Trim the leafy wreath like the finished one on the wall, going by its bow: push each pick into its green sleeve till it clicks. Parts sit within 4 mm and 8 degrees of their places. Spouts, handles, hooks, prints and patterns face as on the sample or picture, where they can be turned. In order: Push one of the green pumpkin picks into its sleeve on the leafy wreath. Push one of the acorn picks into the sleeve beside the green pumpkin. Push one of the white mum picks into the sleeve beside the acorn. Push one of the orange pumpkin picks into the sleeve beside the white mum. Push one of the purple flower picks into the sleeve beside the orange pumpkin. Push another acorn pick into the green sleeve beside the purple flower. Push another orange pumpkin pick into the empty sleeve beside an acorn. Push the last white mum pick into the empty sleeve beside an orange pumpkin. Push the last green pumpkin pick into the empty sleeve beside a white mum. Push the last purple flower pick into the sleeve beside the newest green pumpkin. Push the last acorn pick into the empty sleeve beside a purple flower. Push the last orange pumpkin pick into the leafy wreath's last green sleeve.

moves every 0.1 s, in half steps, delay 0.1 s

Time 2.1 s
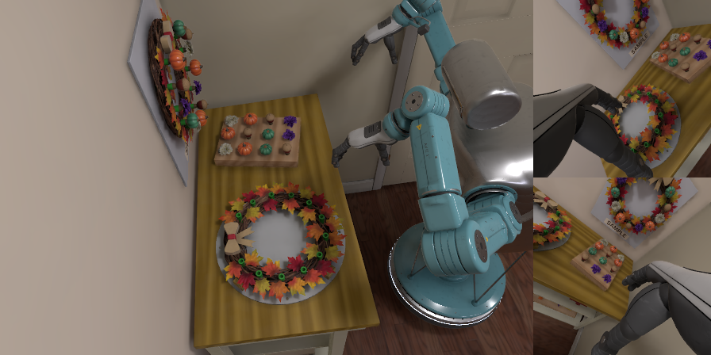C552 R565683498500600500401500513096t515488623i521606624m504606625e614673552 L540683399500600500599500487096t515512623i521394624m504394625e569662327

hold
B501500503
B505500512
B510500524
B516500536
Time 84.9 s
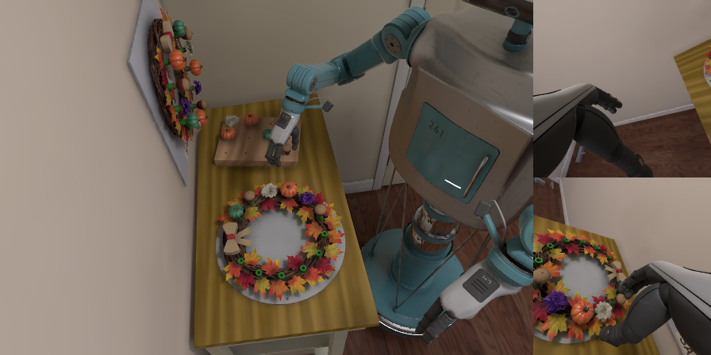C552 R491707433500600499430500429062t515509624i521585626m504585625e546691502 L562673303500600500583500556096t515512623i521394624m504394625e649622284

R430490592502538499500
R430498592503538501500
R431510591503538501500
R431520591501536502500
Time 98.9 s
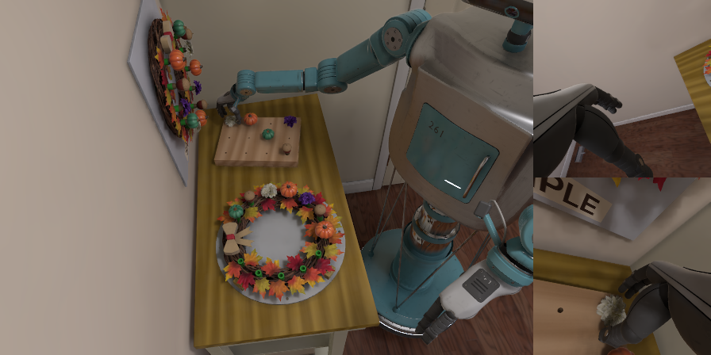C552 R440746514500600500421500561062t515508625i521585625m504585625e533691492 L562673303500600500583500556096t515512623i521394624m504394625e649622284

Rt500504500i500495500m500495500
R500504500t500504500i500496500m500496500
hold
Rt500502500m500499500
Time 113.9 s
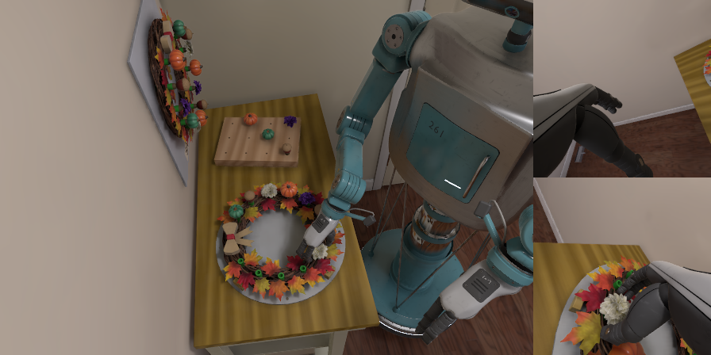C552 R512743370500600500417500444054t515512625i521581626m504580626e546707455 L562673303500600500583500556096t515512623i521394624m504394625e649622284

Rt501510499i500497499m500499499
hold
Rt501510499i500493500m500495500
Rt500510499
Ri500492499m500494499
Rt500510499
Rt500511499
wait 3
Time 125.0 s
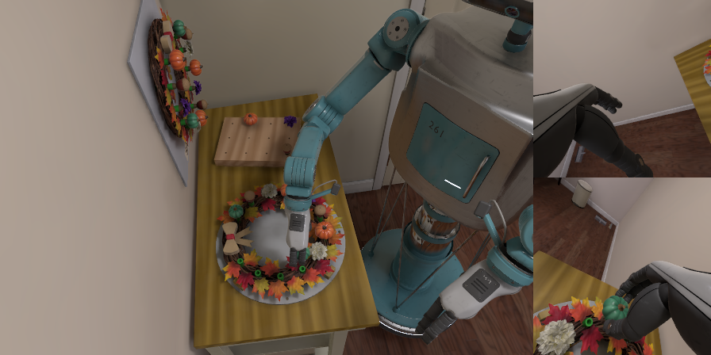C552 R500721359500600500478500403038t515519624i521572625m504572625e522692449 L562673303500600500583500556096t515512623i521394624m504394625e649622284

hold
R500520500
R502542499499502498500
R502558499
R502560499t501512498i499492498m500496499
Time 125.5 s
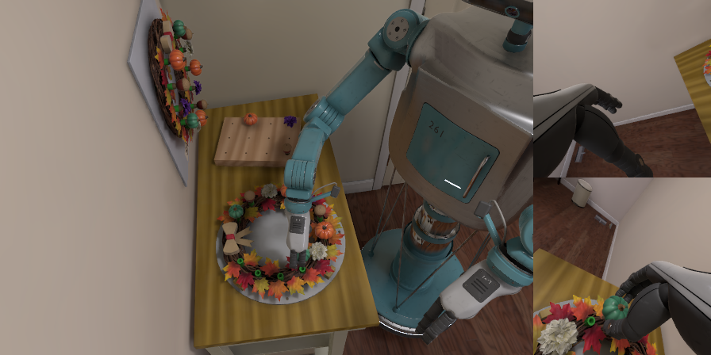C552 R500725359500600500477500403038t515519624i521572625m504572625e523693450 L562673303500600500583500556096t515512623i521394624m504394625e649622284

R500556500t502519496i499487497m500494498
R501550502t503527494i499482496m500491498
R500538500t503530492i499481495m500490498
R500528500t502530491i499479494m500490497
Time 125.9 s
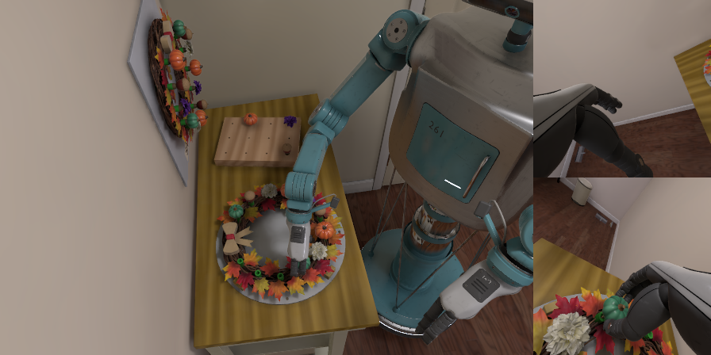C552 R500736359501600500477500403037t516520624i521572625m504572625e526695450 L562673303500600500583500556096t515512623i521394624m504394625e649622284

R502524503m501489497
R503526505502500499500
R502526508503500498500
R503532510506498499500
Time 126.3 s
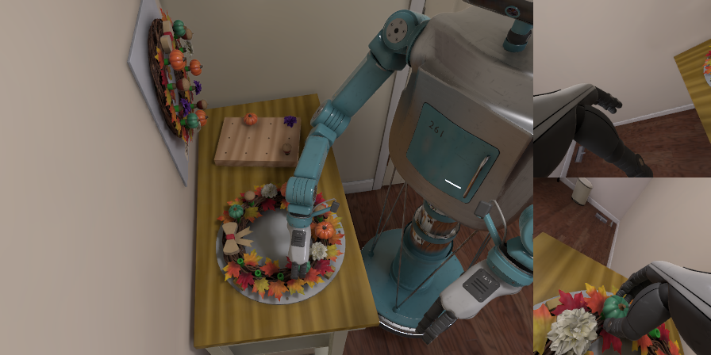C552 R500741359500600499477499403036t516521624i521572625m504571625e527696450 L562673303500600500583500556096t515512623i521394624m504394625e649622284

hold
hold
R503514505503500498500
R501498502501500497500
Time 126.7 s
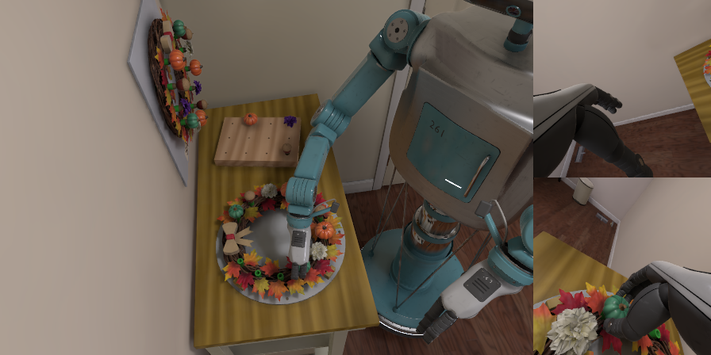C552 R500741359500600499477499403036t516520624i520572625m504571625e527696450 L562673303500600500583500556096t515512623i521394624m504394625e649622284

R500492500499500498500
R500490500
R500490500
hold
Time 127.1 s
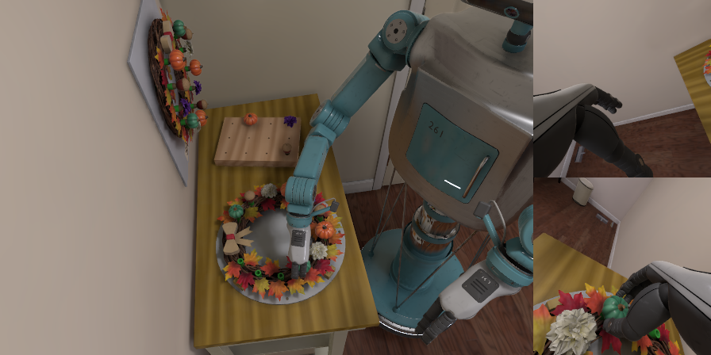C552 R500740359501600499477499403036t516520624i520571625m504571626e527696451 L562673303500600500583500556096t515512623i521394624m504394625e649622284

hold
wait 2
R500502500
R500506500t501523494i500484496m500492497
Rt500508499i500495499m500497499
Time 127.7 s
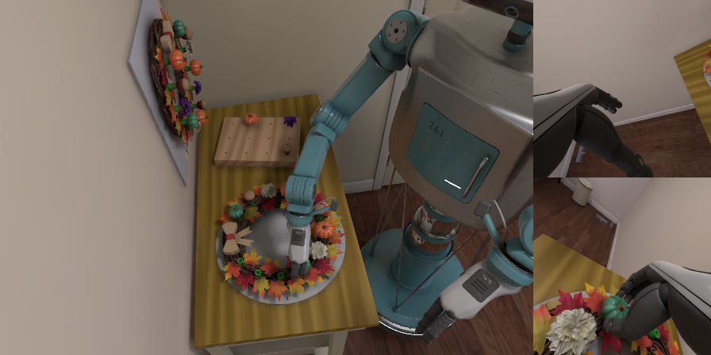C552 R500740359501600499477499403036t516520624i520571625m504571626e527696451 L562673303500600500583500556096t515512623i521394624m504394625e649622284

R500500500t500499500i500501500m500501500
Rt500499500
Rt500499500i500502500m500502500
Rt500498500i500502500m500503500
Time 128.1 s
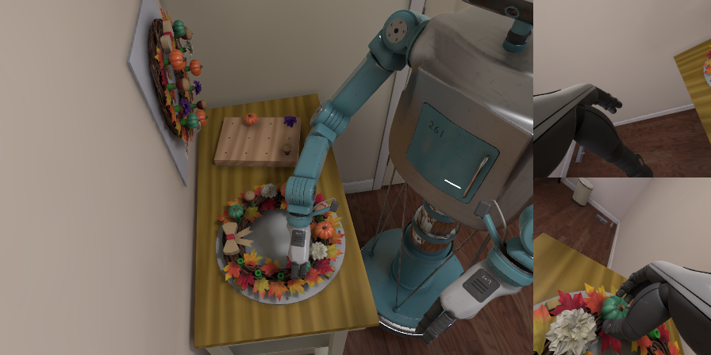C552 R500740359501600499477499403041t517517624i521573625m504573626e527696451 L562673303500600500583500556096t515512623i521394624m504394625e649622284

Rt500498500i499503500m500503500
hold
R500496500t499498500i500503500m500504500
R500478500
R498456505500502500500t499499500
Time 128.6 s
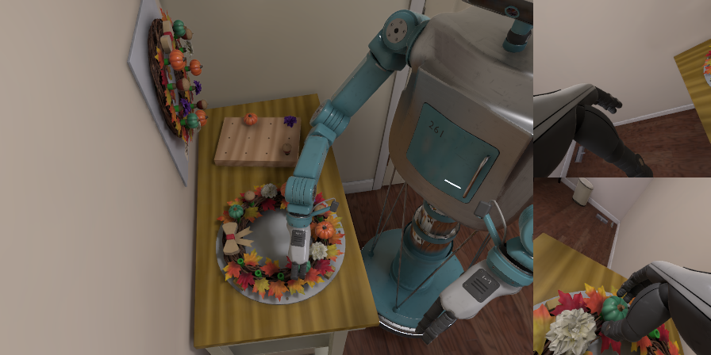C552 R500740359501600499477499403046t516515624i520576625m504576626e527696451 L562673303500600500583500556096t515512623i521394624m504394625e649622284

R496434525500506500500t499500500
R490420549500510500500t499498500i501503500m501502500
R486420570502514499500t500496500i500505500m501505500
R483428585502516499500t500496500i500505500
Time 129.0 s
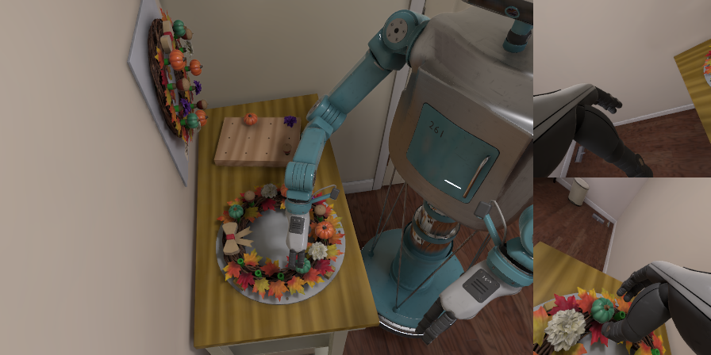C552 R499727363500600499474499404050t515514624i521578625m504579626e524694455 L562673303500600500583500556096t515512623i521394624m504394625e649622284

R482436595502518499500
R479442598500520500500
R481448602502520499500
R479454603502522499500
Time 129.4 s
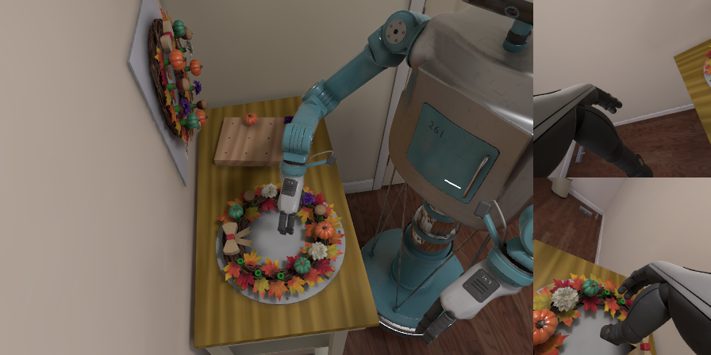C552 R496713382500600499461499408058t515511624i521583625m504583626e522691470 L562673303500600500583500556096t515512623i521394624m504394625e649622284

R478458606502522499500
R479462607502524499500
R480468609500524500500
R480476609500526500500e533458593
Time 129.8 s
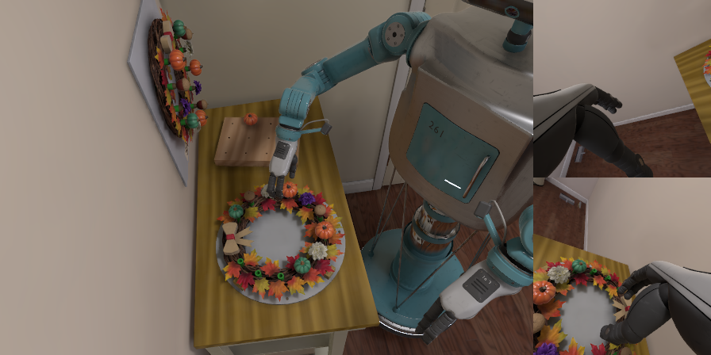C552 R492704404500600499447499415058t515511624i521583625m504583626e523684489 L562673303500600500583500556096t515512623i521394624m504394625e649622284

R482484613502526499500e544458592
R485492613502526499500e556464585
R488500614502526499500e572480572
R491506612500526500500e586502553
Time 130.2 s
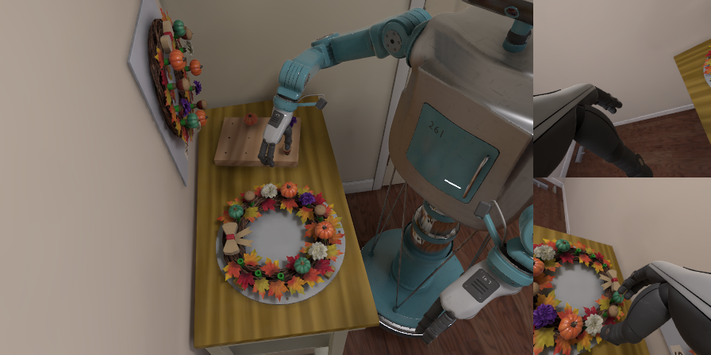C552 R488700427500600499433499426058t515511624i521583625m504583626e532676508 L562673303500600500583500556096t515512623i521394624m504394625e649622284

R497514614502526499500e596520536
R499522615502526499500
R501532614503526501500
R506540613503526501500
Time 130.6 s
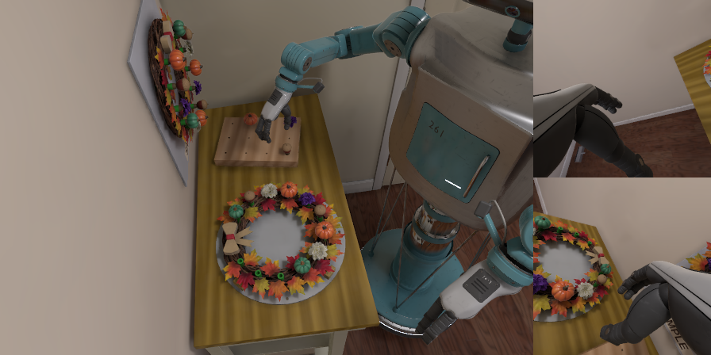C552 R487703450500600499420499440058t515511624i521583625m504583626e552679517 L562673303500600500583500556096t515512623i521394624m504394625e649622284

R508546610502526499500
R511550606502524499500
R513554602502524499500
R516558599502522499500
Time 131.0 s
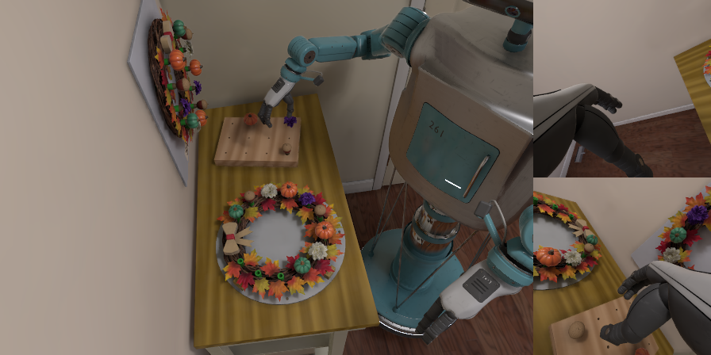C552 R489711473500600499411500455058t515511624i521583625m504583626e571683517 L562673303500600500583500556096t515512623i521394624m504394625e649622284

R518564595503520501500
R519568592501518502500
R521570587500516500500
R522568581500514500500
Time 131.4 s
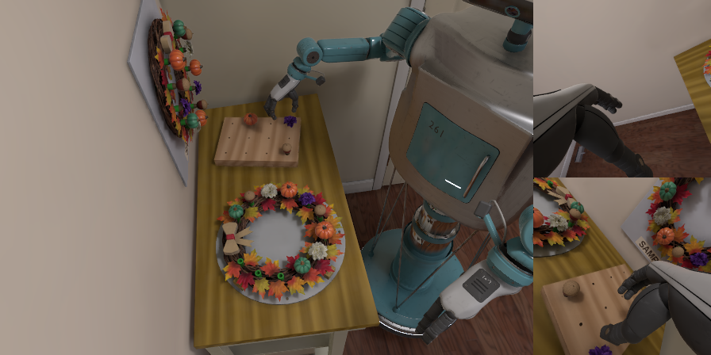C552 R493724493500600500405500468058t515511624i521583625m504583626e585684515 L562673303500600500583500556096t515512623i521394624m504394625e649622284

R518556565502512499500
R515542547502508499500
R506522524
hold
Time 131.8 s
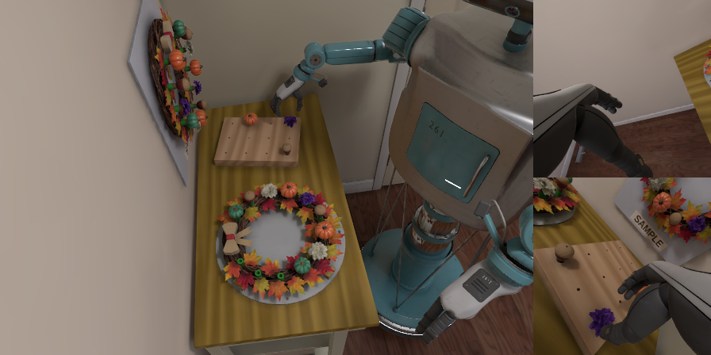C552 R496736507500600500403500476058t515511624i521583625m504583626e591685513 L562673303500600500583500556096t515512623i521394624m504394625e649622284

hold
R499500498
hold
R499510498
R500526496
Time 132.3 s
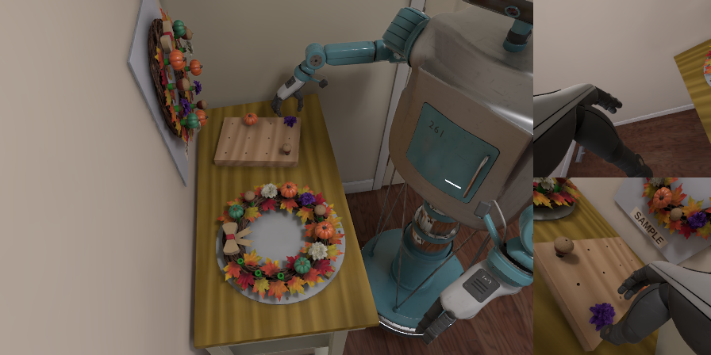C552 R497737508500600500403500476058t515511624i521583625m504583626e591685513 L562673303500600500583500556096t515512623i521394624m504394625e649622284

R500540496
R501544497
R502538499t500506500i500495500m500495500
R500528500i500490500
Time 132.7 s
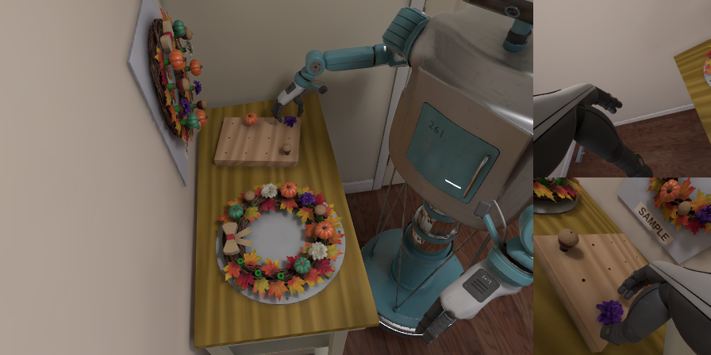C552 R497744507500600500403500476058t515511624i521583625m504583626e590687511 L562673303500600500583500556096t515512623i521394624m504394625e649622284

R500518500i500495500m500495500
Rt500504500i500495500m500494500
Rt500499500i500499500m500498500
Rt500503499i500497499m500499499
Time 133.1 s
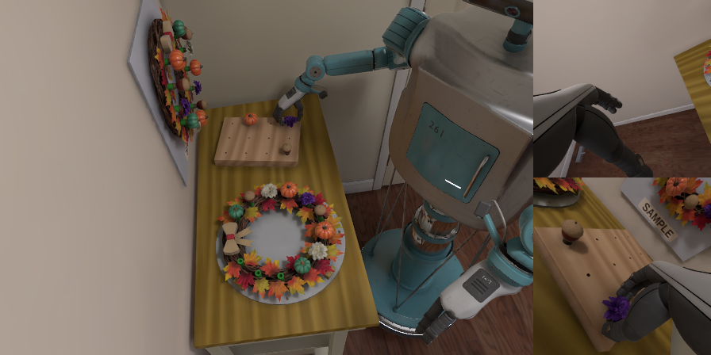C552 R497748507500600500403500476046t515515624i521576626m505577626e590688510 L562673303500600500583500556096t515512623i521394624m504394625e649622284

Rt500508499i500495499m500499499
Rt501511499i500494499m500498499
hold
R498496501t501510499i500493499m500496499
